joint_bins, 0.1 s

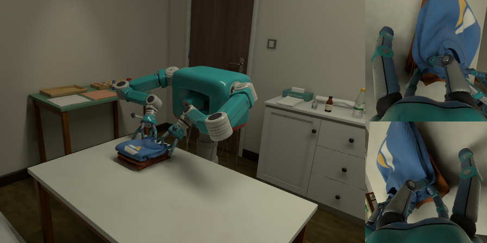R joints 64 47 -76 136 28 -74 -86, 400 -71 67, 56 38 -73, -77 -8 -63, 0, tips 0 -3 123, 75 0 122, 0 10 121, -76 0 121. L joints 74 38 -87 138 -155 92 103, 379 72 63, 65 -19 -73, 71 -16 68, 0, tips 0 9 121, 76 0 122, 0 -4 118, -75 0 122. Torso joints 376. Base. Camera 1164 1118 655, -62 -71 -33, -76 64 3

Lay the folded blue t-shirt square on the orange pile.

129 127 129 127 131 128 128 0 128 119 133 133 128 126 128 137 134 122 128 125 128 129 129 128 130 127 128 0 128 135 132 133 128 125 128 119 134 123 128 125 128 128 128 128
